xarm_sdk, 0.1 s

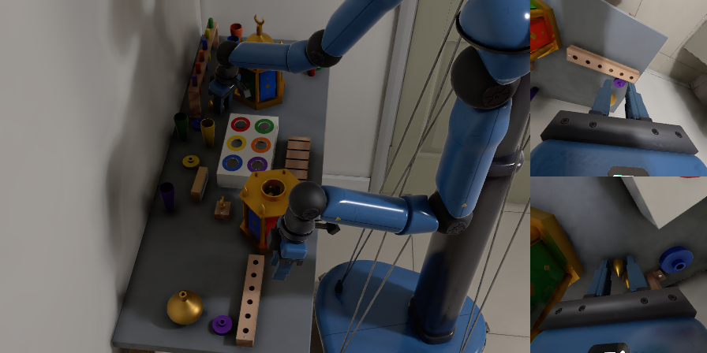R 479 -533 17, 12 -13 -98, 70 71 0, 31. L 431 214 187, 24 0 -97, 6 100 2, 27. Base. Camera 592 1054 1404, -11 -67 -73, -99 16 0
right.set_servo_cartesian([478.7, -533.2, 17.4, -179.9, 10.1, 135.3])
right.set_gripper_position(277)
left.set_servo_cartesian([430.7, 213.6, 187.2, 179.0, 14.0, 176.6])
left.set_gripper_position(246)
base.move(0.0, 0.0, 0.0)

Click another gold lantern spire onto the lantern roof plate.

right.set_servo_cartesian([478.7, -533.2, 18.1, -179.9, 10.1, 135.3])
right.set_gripper_position(0)
left.set_servo_cartesian([430.9, 213.5, 187.1, 179.0, 14.0, 176.6])
base.move(0.0, -0.1, 0.0)
